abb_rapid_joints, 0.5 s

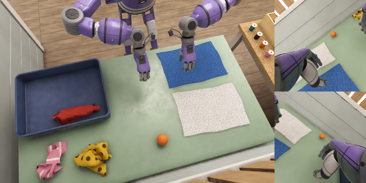R joints 126 47 -103 121 53 -73 83, 515 -122 153, 0 0 -100, 100 0 0, 44, tips 15 17 124, 21 76 125, 4 77 125, -13 76 122. L joints 125 43 -102 120 53 -75 84, 516 99 153, 0 0 -100, -100 1 0, 44, tips 15 -17 125, 21 -76 125, 4 -77 125, -12 -76 122. Torso joints 405. Base. Camera 950 -281 1040, -36 10 -93, 25 97 1
T_ROB_R: MoveAbsJ [125.8,46.8,-102.9,121.3,53.4,-73.3,82.6], vmax, fine, tool0;
T_ROB_R: g_MoveTo 44.2;
T_ROB_R: Set_thumb [15.2,17.2,124.4];
T_ROB_R: Set_index [20.8,76.4,125.1];
T_ROB_R: Set_middle [4.1,76.5,125.1];
T_ROB_R: Set_ring [-12.8,76.4,121.6];
T_ROB_L: MoveAbsJ [124.7,43.2,-101.5,120.0,53.4,-74.7,83.7], vmax, fine, tool0;
T_ROB_L: g_MoveTo 44.0;
T_ROB_L: Set_thumb [14.9,-17.3,124.5];
T_ROB_L: Set_index [21.2,-75.9,125.1];
T_ROB_L: Set_middle [3.8,-76.6,125.3];
T_ROB_L: Set_ring [-12.4,-76.4,121.6];
Set_torso [405.2];
Set_base [0.0,0.0,0.0];

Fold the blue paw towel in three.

T_ROB_R: MoveAbsJ [125.8,47.0,-102.9,121.2,53.4,-73.1,82.5], vmax, fine, tool0;
T_ROB_R: g_MoveTo 44.3;
T_ROB_R: Set_thumb [15.3,17.3,124.5];
T_ROB_R: Set_index [20.7,76.3,125.1];
T_ROB_R: Set_middle [4.4,77.0,124.9];
T_ROB_L: MoveAbsJ [124.7,43.0,-101.5,119.9,53.4,-74.8,83.8], vmax, fine, tool0;
T_ROB_L: g_MoveTo 44.4;
T_ROB_L: Set_thumb [15.1,-17.0,123.7];
T_ROB_L: Set_index [21.3,-76.2,125.9];
T_ROB_L: Set_middle [3.8,-77.3,124.8];
Set_base [-11.0,75.3,0.0];
